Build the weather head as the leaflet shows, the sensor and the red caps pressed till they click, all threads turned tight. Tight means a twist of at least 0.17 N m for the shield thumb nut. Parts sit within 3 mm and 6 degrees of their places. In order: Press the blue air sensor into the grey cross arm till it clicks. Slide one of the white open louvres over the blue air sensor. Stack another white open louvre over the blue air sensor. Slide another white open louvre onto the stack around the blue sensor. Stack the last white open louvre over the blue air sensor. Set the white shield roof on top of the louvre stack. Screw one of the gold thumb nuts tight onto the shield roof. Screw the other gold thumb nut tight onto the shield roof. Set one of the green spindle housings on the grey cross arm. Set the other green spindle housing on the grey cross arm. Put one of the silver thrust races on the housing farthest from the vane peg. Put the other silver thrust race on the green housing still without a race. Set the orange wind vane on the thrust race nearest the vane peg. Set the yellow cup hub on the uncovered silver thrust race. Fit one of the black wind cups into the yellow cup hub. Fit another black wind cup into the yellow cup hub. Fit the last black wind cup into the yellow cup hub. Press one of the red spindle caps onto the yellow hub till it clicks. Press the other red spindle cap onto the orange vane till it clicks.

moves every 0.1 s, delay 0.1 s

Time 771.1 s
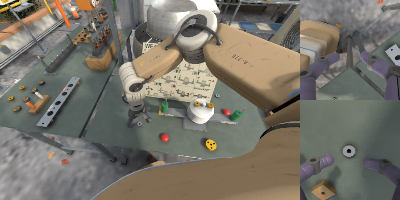C554 R487639318500600500427500431041t500469632i500527631e530536323 L378582260500600500432500573033t500525646i500476646e373502208

Rt500497504i500493498
R501504500t500495502i500499500
R501514500t500505497i500498500
R501518499t500505496i500503501
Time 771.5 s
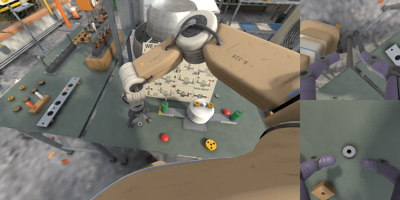C554 R487640318500600500427500431037t500469634i500523629e530536323 L378582260500600500432500573033t500525646i500476646e373503208

R501516500i500502501
R502512499
R502509499
R501505499
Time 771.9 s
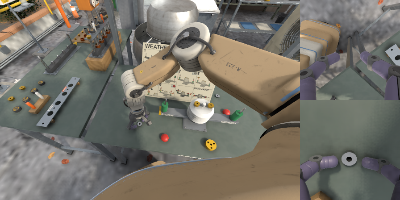C554 R487647318500600499427500431034t500474630i500525631e529542322 L378582260500600500432500573033t500525646i500476646e373502208

R501501500
hold
Rt500500501
Ri500500501
Rt500504501i500496501
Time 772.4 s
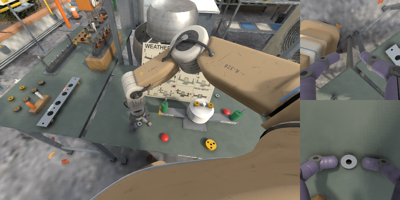C554 R486648318500600500427500431034t500474629i500525630e528543322 L378582260500600500432500573033t500525646i500476646e373503208

hold
Rt500504500i500496500
Rt500503500i500495500
hold
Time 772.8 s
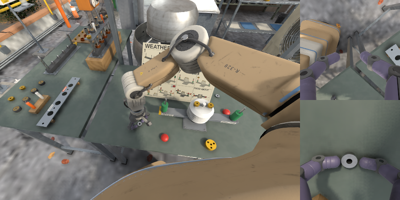C554 R486648318500600500427500431027t500478630i500521630e528543322 L378582260500600500432500573033t500525646i500476646e373502208

Rt500497501i500496501
Ri500496501
Ri500496501
Ri500496501
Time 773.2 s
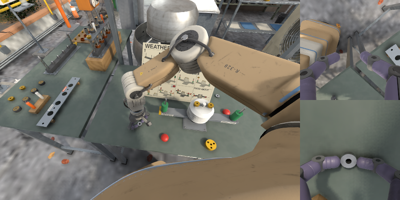C554 R486648318500600500427500431023t500477629i500516630e528543322 L378582260500600500432500573033t500525646i500476646e373502208

Ri500495501
hold
Rt500502500i500500501
Rt500504500i500498499
Rt500506498i500495497
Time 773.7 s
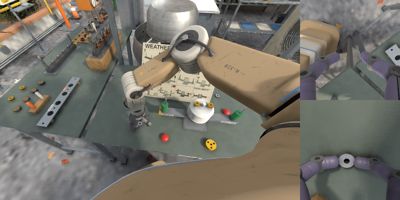C554 R486648318500600500427500431020t500476630i500513631e528543322 L378582260500600500432500573033t500525646i500476646e373502208

Rt500506498i500492496
hold
R502499498t500506499i500492497
R502496499
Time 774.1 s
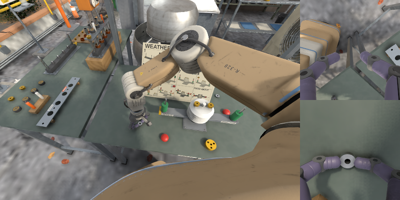C554 R486649318500600500427500431018t500479629i500513630e528543321 L378582260500600500432500573033t500525646i500476646e373502208

R502489499
R503481500
R506470501e506476505
R511459503
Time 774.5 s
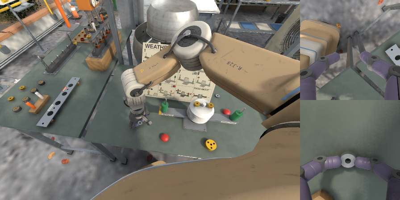C554 R487645318500600500427500431017t500480630i500514631e530540322 L378582260500600500432500573033t500525646i500476646e373502208

R517450506
R519446506
R521444507
R522445507e528460501
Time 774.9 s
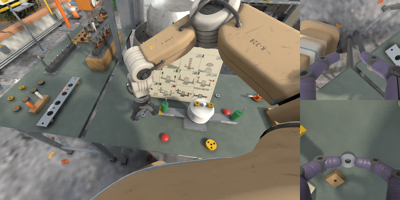C554 R492624321499600500427500431017t500480630i500514631e538524326 L378581260500600500432500573033t500525646i500476646e373502207

R528452510e532465500
R537464514e536474500
R539480515
R538495514
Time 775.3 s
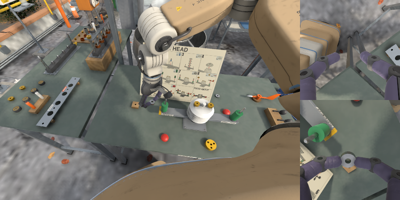C554 R504605326499600500427500431017t500480630i500514631e553510327 L378582260500600500432500573033t500525646i500476646e373503208

R531504511
R522505508
R513504504
R506501501
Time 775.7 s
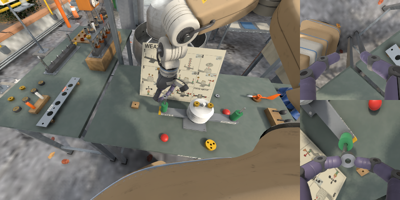C554 R516605331499600500427500431017t500480630i500514631e565510328 L378582260500600500432500573033t500525646i500476646e372503207

hold
hold
hold
R500501499
R499502499
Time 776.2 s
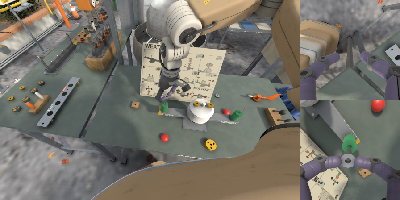C554 R518606332500600500427500431017t500480630i500514631e566510329 L378582260500600500432500573033t500525646i500476646e372503207

R500503499
R501503499
R501505499
R501505499
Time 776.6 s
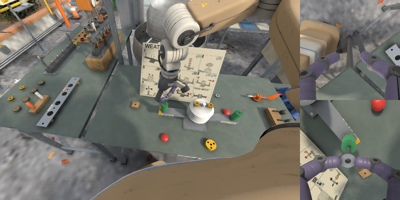C554 R517607332500600500427500431017t500480630i500514631e565511329 L378582260500600500432500573033t500525646i500476646e372503207

R502503499
hold
hold
hold
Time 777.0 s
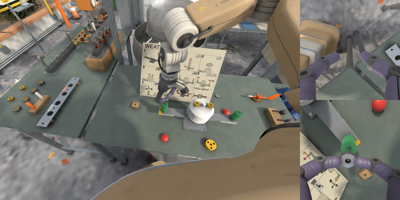C554 R517609332500600500427500431017t500480630i500514631e565512329 L378582260500600500432500573033t500525646i500476646e372503207

R501507499
R501514499
R501517499
R501516500
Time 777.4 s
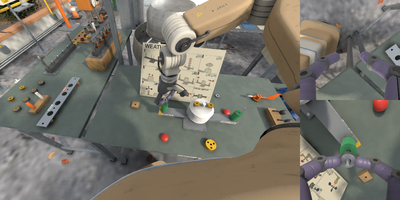C554 R517613332500600500427500431017t500480630i500514631e564515330 L378582260500600500432500573033t500525646i500476646e372503207

R502512499
R502508499
R501504499
hold
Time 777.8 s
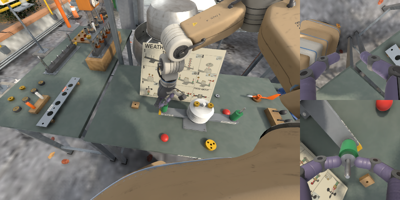C554 R517618332500600500427500431017t500480630i500514630e563519331 L378582260500600500432500573033t500525646i500476646e372503207

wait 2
Rt500502499i500496498
R502499499t500500501i500499500
R502498499t500498500i500502500
R501495500t500496500i500504500
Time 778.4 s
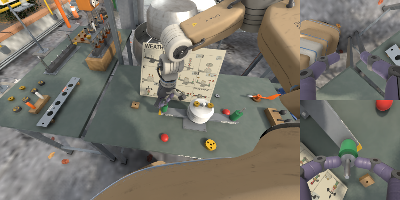C554 R517618332500600500427500431018t500479630i500514631e563519331 L378582260500600500432500573033t500525646i500476646e372503208

R501484500t500491500i500512500
R503472500e505480495
R515463504501499501500t500498500i500508500e518475492
R529461509502498501500t500502500i500503500e533474489
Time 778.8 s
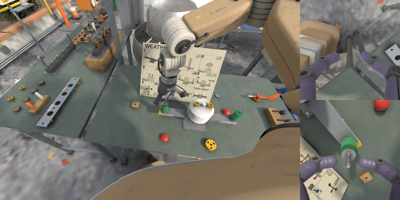C554 R517612332500600500427500431035t500472630i500523631e564514330 L378582260500600500432500573033t500525646i500476646e372503207

R544471515503498501500
R554483520504497501500
R558489522505497502500
R559490522505497501500
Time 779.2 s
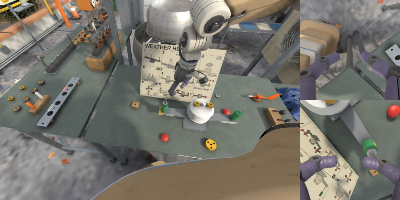C554 R534600339497600505430502429036t500473630i500526631e584507325 L378582260500600500432500573033t500525646i500476646e372503208

R559490522505497501500
R558490521505497501500e544510476
R559490522505497501500e540511474
R559490522505497501500
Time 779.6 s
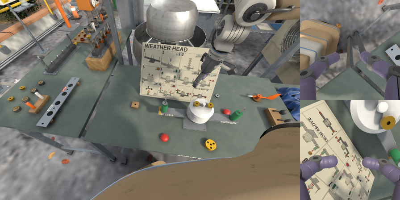C554 R558596349494599511433504426036t500474630i500526631e607511316 L378582260500600500432500573033t500525646i500476646e372503207

R557490522506497500500
R556493522505497499500
R549511519499497497500
R539532517493498495500
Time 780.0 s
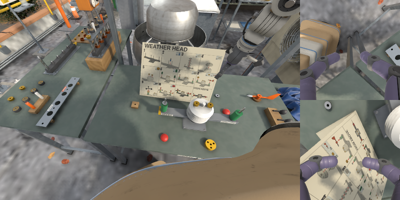C554 R582592360491598517437508423036t500474630i500526631e621518306 L378581260500600500432500573033t500525646i500476646e372502208

R530546514490499494500e478513528
R525554512490499494500e474521531
R520558508493499495500e476528527
R516556507497499497500e480534520
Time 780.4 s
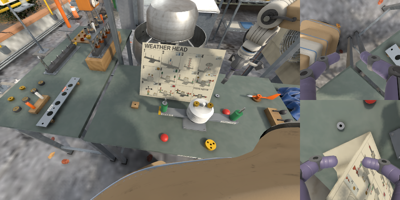C554 R597611365497600503439501421036t500474630i500526631e614524314 L378582260500600500432500573033t500525646i500476646e372502208

R513551505499499499500e484534515
R510543503e487530510
R505530502
R503521501
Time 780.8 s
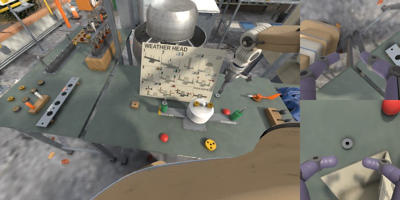C554 R603633368499600499440499420036t500474630i500526631e607537320 L378581260500600500432500573033t500525646i500476646e372503207

R501510500
R500502499
hold
hold
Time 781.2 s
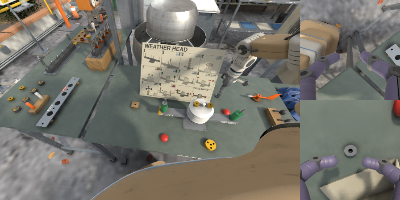C554 R604639369499600499440499420036t500474630i500526631e605541321 L378582260500600500432500573033t500525646i500476646e372503207

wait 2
R499498499
R498498499
hold
R499498498
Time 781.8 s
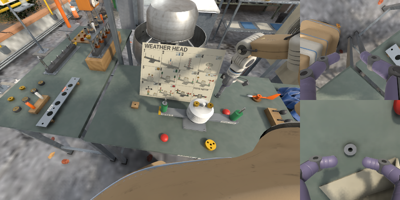C554 R604639369499600500440499420036t500474630i500526631e605541321 L378582260500600500432500573033t500525646i500476646e372503207

hold
hold
R501507498
R501516497
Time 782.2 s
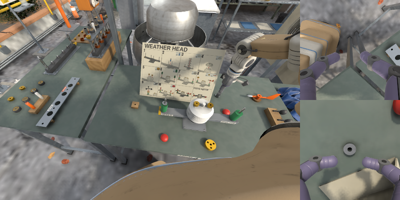C554 R603639369499600500440499420036t500474630i500526631e605541321 L378582260500600500432500573033t500525646i500476646e372503207

R501518496
R500514497
R500510498
R500507499
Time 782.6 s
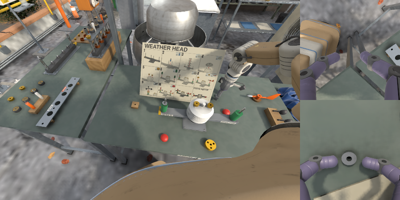C554 R604647368499600499440499420036t500474630i500526631e603545322 L378582260500600500432500573033t500525646i500476646e372503207

R500503499
R500500498
hold
hold
Rt500505500i500495500
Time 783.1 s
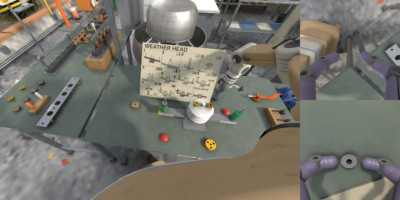C554 R604648368499600500440499420035t500474630i500526630e602547322 L378582260500600500432500573033t500525646i500476646e372503208

hold
hold
Rt500502500i500496500
Rt500502501i500496501
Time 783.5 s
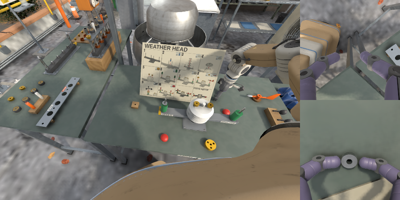C554 R604648368499600500440500420026t500478629i500521630e602547322 L378582260500600500432500573033t500525646i500476646e372503207

Rt500497501i500496501
Ri500496501
Ri500495500
Ri500495500
Ri500495500
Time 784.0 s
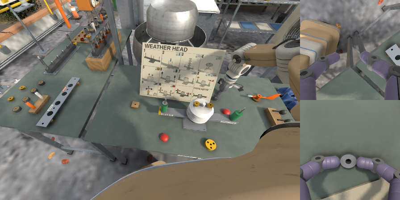C554 R604648368499600500440499420023t500477630i500516630e603547322 L378582260500600500432500573033t500525646i500476646e372503208

Rt500502500i500499500
Rt500504500i500498499
Rt500506498i500495497
Rt500506498i500493496
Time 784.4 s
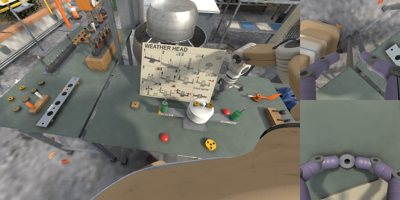C554 R604648368499600500440499420020t500477630i500514630e602547322 L378582260500600500432500573033t500525646i500476646e372503208

R500498498
R500495498t500506499i500492497
R500488499
R499479498
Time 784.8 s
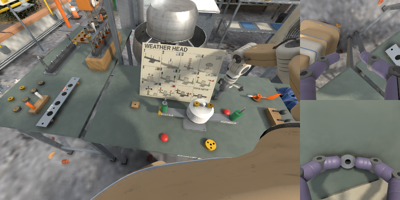C554 R604648368499600500440499420018t500479629i500514630e603547322 L378582260500600500432500573033t500525646i500476646e372503207

R497465497
R494451496
R490440493
R486436490
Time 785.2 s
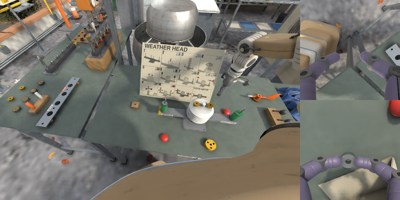C554 R603634368499600500440500420018t500480630i500514631e608538319 L378582260500600500432500573033t500525646i500476646e372503207

R481436486502500501500e515472485
R475438482505500502500e517473481
R467447477505500503500e515480482
R459460473504500502500e507483489
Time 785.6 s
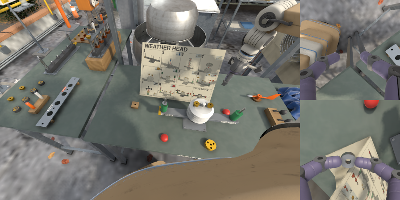C554 R595608363498600505440503420018t500480630i500514631e617527312 L378582260500600500432500573033t500525646i500476646e372502207

R452476469502500501500e498483498
R446491466499500500500
R443500465496500500500e479482517
R441503463495500500500e470479522
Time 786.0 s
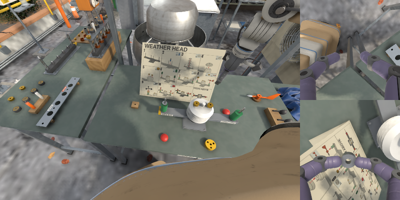C554 R576597351497599510440506420018t500480630i500514631e617520310 L378582260500600500432500573033t500525646i500476646e372502208

R443502463496500500500e462481524
R443503462496500500500e456484525
R441503462496500500500e448485526
R442503463496500500500e442488523
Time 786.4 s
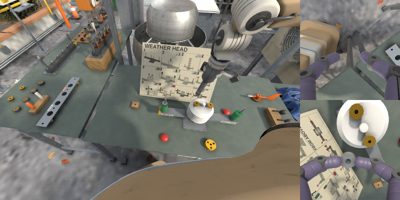C554 R552599335498600506440504420018t500480630i500514631e602512319 L378582260500600500432500573033t500525646i500476646e372502208

R446503465496500500500
R453503469497500500500
R464502476497500500500
R474501481
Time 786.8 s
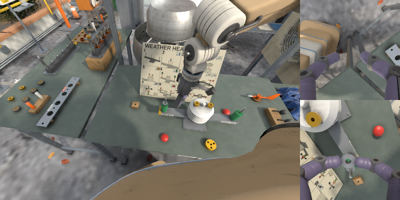C554 R530600321500600502440502420018t500480630i500514631e578508327 L378582260500600500432500573033t500525646i500476646e372502208

R485500488
R494500495
hold
hold
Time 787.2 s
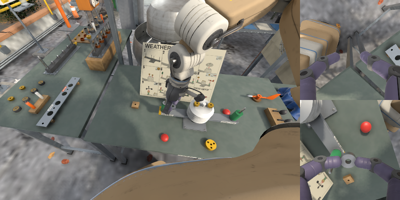C554 R522601316500600500440500420018t500480630i500514631e569508328 L378582260500600500432500573033t500525646i500476646e372502208

R502499499
B500497499
B498489496
B496477492
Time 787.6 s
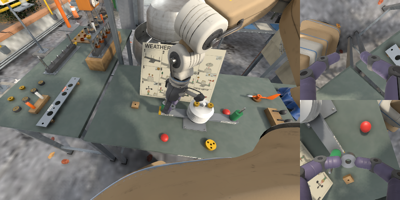C554 R522601316500600500440500420018t500480630i500514631e570508328 L378582260500600500432500573033t500525646i500476646e373503208

B494466487
B493456483
B491448480
B490442479
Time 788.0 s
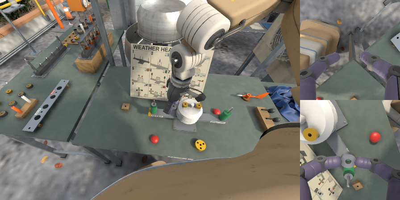C554 R523601316500600500440500420018t500480630i500514631e572508328 L379582260500600500432500573033t500525646i500476646e374502208

B489439478
B489438477
B490441477
B490444479
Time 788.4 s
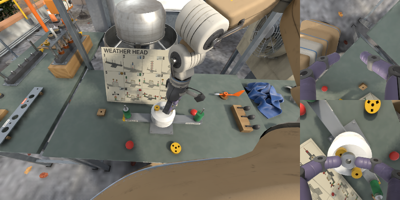C554 R522601316499600500440500420018t500480630i500514631e569508327 L378581260500600500432500573033t500525646i500476646e372502207

B491452482
B493460485
B495470489
B497483494
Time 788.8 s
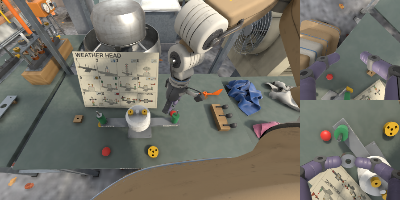C554 R522601316499600500440500420018t500480630i500514631e568508327 L378581260500600500432500573033t500525646i500476646e371502207

R497498498
hold
hold
hold
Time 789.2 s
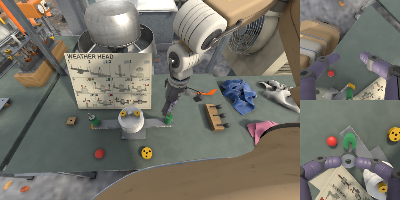C554 R521601316500600500440500420018t500480630i500514631e568508328 L378582260500600500432500573033t500525646i500476646e372503207

hold
hold
hold
hold
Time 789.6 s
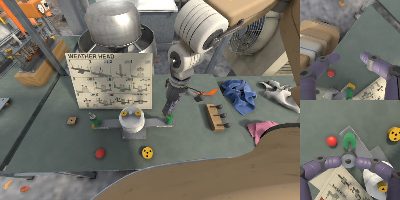C554 R522601316500600500440500420018t500480630i500514631e569508328 L378582260500600500432500573033t500525646i500476646e372502207

R501508498
R501516497
R501512497
hold
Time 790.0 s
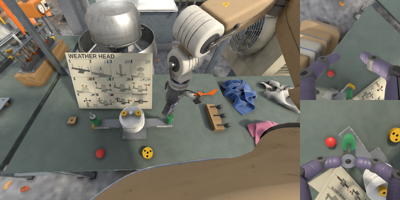C554 R522604315500600500440500420018t500480630i500514631e568510329 L378582260500600500432500573033t500525646i500476646e372503208

hold
hold
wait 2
R502499500
R503499500
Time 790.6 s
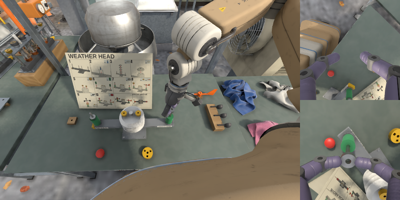C554 R522605315500600500440500420018t500480630i500514631e568511329 L378582260500600500432500573033t500525646i500476646e372503208

R503499500
hold
hold
R501501499
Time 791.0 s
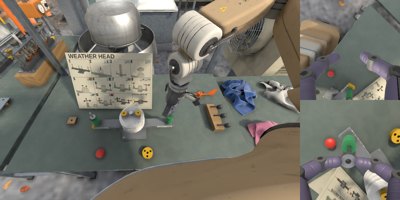C554 R522605315500600500440500420018t500480630i500514631e568511329 L378582260500600500432500573033t500525646i500476646e372503207

R500503499
R500503499
R501503499
R502504499
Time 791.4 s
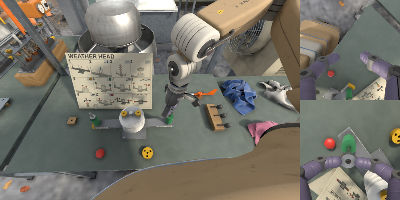C554 R522607315500600500440500420018t500480630i500514631e568512329 L378582260500600500432500573033t500525646i500476646e372503208

R502505499
R501503499
hold
R501499499
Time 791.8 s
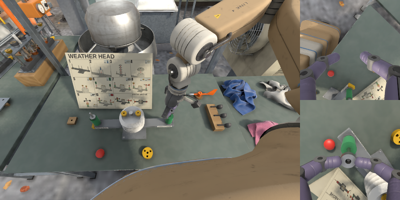C554 R522609315500600500440500420018t500480630i500514631e567514330 L378582260500600500432500573033t500525646i500476646e372503207

hold
R501500499
R501507499
R502514499
R502517500
R501516500
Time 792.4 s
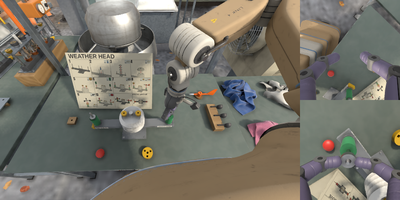C554 R522612315500600500440500420018t500480630i500514631e566516331 L378582260500600500432500573033t500525646i500476646e372503208

R501512499
R502508499
R502504499
hold
